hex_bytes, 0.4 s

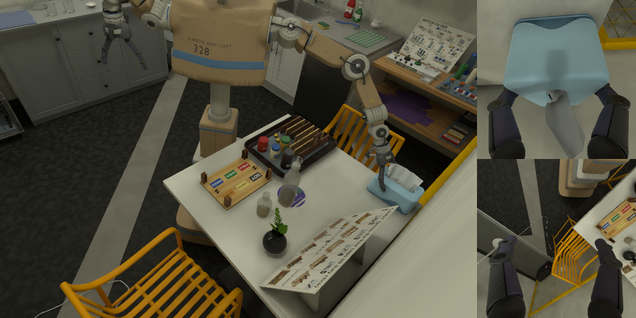R -368 541 967, 0 100 0, 99 0 -17, 126, tips 0 -74 146, 0 74 147. L 712 930 806, 41 79 -46, 75 0 66, 107, tips 0 63 146, 0 -60 147. Base. Camera 1947, 5 72 69, 100 -6 0

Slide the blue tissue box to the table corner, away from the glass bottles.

8017FB8028008008000008008008008008008008017FC7FB8008008000008008BA7F08007377E7800800800
